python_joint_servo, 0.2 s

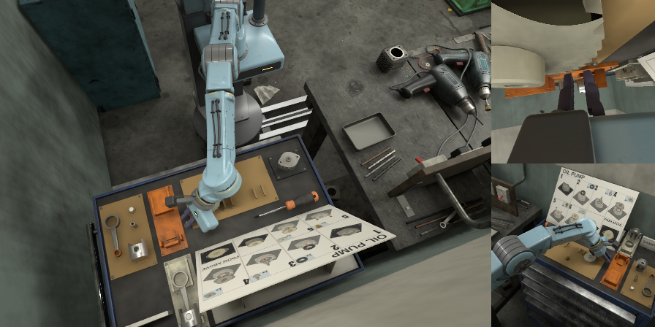R joints 22 63 5 44 -67 67 -119, 743 -368 18, 14 -66 -74, 98 20 0, 15. Torso joints 526. Base. Camera 988 -299 874, -37 17 -91, 35 94 3
arm.servo_j([0.380, 1.099, 0.085, 0.776, -1.169, 1.174, -2.069])
arm.gripper.move(0.015)
torso.move(0.526)
base.move(0.000, 0.000, 0.000)

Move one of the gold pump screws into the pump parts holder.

arm.servo_j([0.376, 1.109, 0.078, 0.784, -1.173, 1.161, -2.045])
